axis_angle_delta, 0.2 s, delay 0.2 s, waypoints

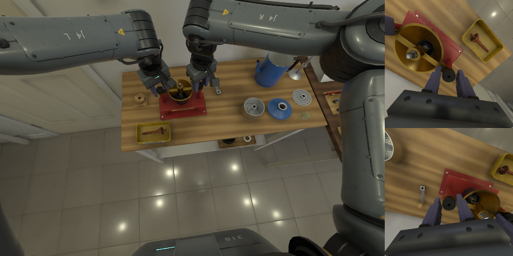R 557 -83 968, 0 0 -100, -46 89 0, 38. L 557 78 968, 0 0 -100, -47 88 0, 38. Base. Camera 212 -7 1490, 31 -4 -95, -13 -99 0

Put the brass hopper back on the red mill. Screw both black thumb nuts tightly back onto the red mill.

right rotation: 0.00 0.00 1.00 11.5
left position: 0.0 0.0 0.0; rotation: 0.00 0.00 1.00 11.5
base: 0.0 0.0 0.0
